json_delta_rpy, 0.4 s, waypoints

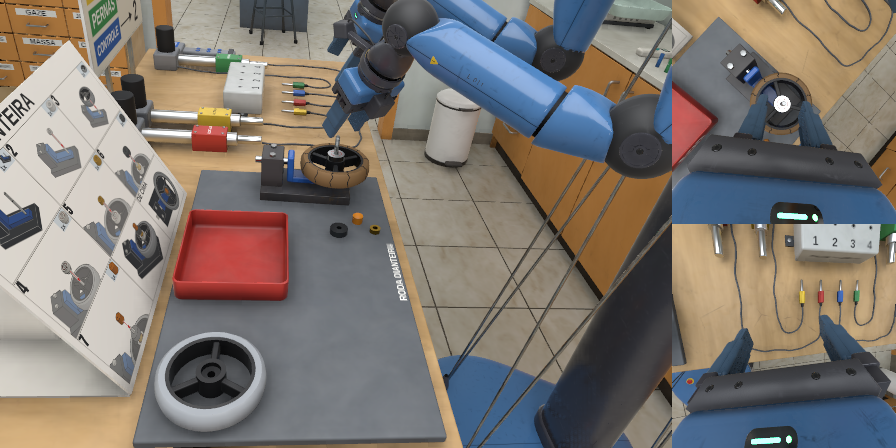R 474 -431 162, 40 -22 -89, 10 -96 28, 94. L 494 -151 155, 27 -44 -86, -85 -52 0, 44. Camera 617 652 532, -13 -80 -59, -99 9 10

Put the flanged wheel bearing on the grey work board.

{"right": {"position": {"x": -0.7, "y": 0.4, "z": 0.6}}, "left": {"position": {"x": 6.7, "y": -12.6, "z": 0.7}, "rotation": {"roll": -0.2, "pitch": -0.1, "yaw": -0.1}}}
